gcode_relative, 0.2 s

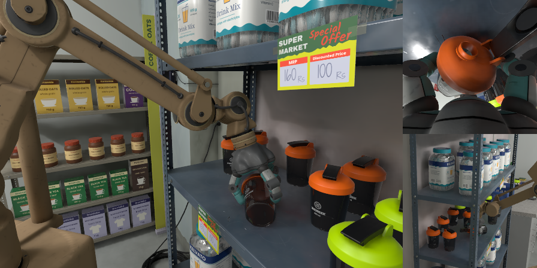R 571 309 56, 39 -11 -91, 92 6 39, 89, tips 0 -59 119, 47 27 119, -45 26 119. Camera 587 -252 330, -29 93 -23, 96 29 -1

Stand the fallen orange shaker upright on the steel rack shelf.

G91 G1 X-7.7 Y3.2 Z10.9 A5.0 B-0.2 C-0.5 S73.5
M100 (index) 0.0 -1.0 0.4
M100 (middle) -1.0 -0.6 0.8
